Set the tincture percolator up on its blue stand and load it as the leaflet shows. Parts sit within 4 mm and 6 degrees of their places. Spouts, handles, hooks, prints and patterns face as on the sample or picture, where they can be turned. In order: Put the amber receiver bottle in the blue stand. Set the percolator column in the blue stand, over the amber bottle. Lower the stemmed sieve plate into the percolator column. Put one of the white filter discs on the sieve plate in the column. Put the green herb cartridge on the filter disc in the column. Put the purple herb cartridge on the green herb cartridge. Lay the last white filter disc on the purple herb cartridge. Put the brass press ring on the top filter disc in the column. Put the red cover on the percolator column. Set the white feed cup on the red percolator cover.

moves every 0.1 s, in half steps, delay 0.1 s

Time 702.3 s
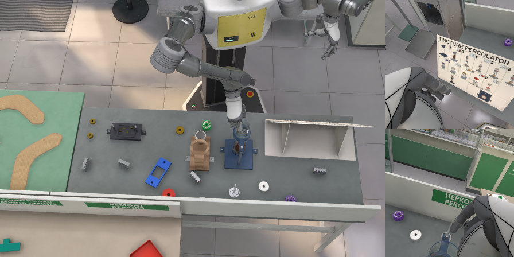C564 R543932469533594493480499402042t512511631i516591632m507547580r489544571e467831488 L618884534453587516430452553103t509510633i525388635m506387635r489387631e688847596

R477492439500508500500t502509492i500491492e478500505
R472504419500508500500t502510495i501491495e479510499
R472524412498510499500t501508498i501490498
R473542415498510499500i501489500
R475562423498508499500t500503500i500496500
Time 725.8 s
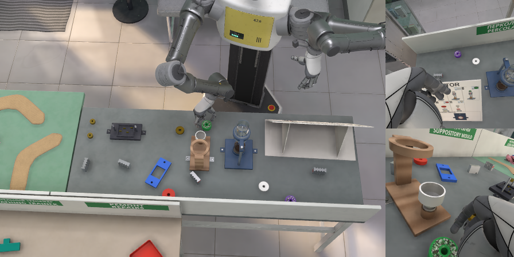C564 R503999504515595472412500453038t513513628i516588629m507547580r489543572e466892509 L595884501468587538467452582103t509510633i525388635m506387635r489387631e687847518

R501512498t501505495i500495495
Ri500495495
R501498503500498500500t501503497i500495497
Ri500495499
R499498502
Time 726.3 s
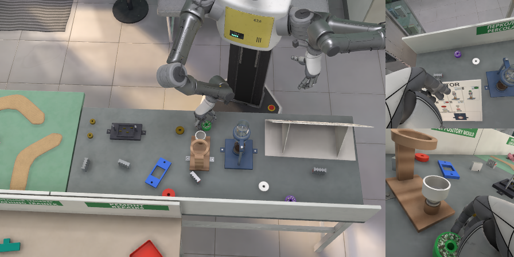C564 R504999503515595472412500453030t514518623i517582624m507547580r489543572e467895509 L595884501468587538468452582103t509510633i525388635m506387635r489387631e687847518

Rt500500501i500499500
Rt499502503i500498499r500500499
Rt500505502i501495498m500500497r500500497
Rt500508501i501493498
Rt500508499m500500496r500500497
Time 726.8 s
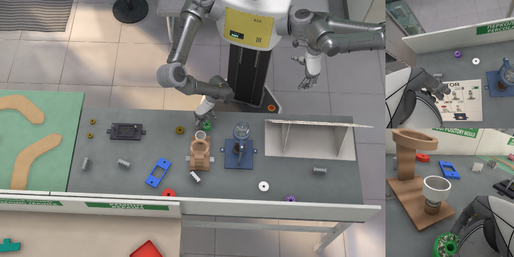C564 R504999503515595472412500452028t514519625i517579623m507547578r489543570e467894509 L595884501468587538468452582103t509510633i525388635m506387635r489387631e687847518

Rt500508498i501493499m500500497r500500497
Rt500507498m500500497r500500497
R499498502t500507498m500500497r500500497
R501488503t500507498m500500497r500501497
R501472503
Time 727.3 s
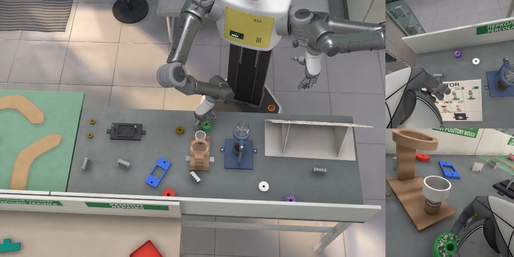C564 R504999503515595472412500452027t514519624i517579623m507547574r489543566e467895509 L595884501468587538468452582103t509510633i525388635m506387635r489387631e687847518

R502450504t500507499m500500497r500501497
R505432503500498500500
R513414501500496500500t500507499m500500497r500501498
R523400498500496500500
R526396492500494500500t500507499m500501498r500501499e506402501
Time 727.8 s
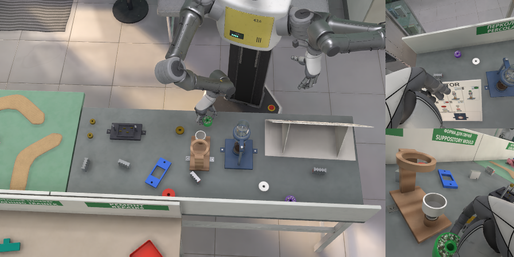C564 R506987503516595472413500451028t514519624i517579623m507547569r489545561e466879508 L595884501468587538468452582103t509510633i525388635m506387635r489387631e687847518

R526396488500492500500e507398507
R528396482500492500500
R526396476500490500500
R527398472501488498500
R527400467501486498500
